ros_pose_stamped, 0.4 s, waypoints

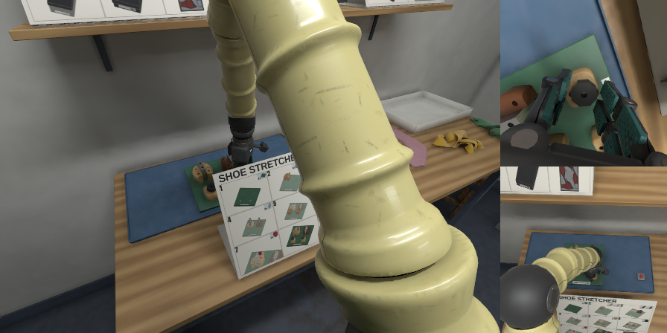R 682 -349 78, 0 0 -100, -68 73 0, 43. Base. Head -31 39. Camera 124 -44 640, 66 -40 -63, -51 -86 0
pose: {position: {x: 0.6822, y: -0.3494, z: 0.0780}, orientation: {x: -0.364, y: 0.931, z: 0.001, w: 0.002}}
gripper: {position: 0.0428}
base: {forward: 0.0000, left: 0.0000, turn_left: 0.000}
head: {pan: -0.540, tilt: 0.686}

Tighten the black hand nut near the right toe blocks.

pose: {position: {x: 0.6814, y: -0.3502, z: 0.0775}, orientation: {x: -0.657, y: 0.754, z: 0.001, w: 0.001}}
base: {forward: 0.0000, left: 0.0001, turn_left: 0.000}
head: {pan: -0.533, tilt: 0.686}
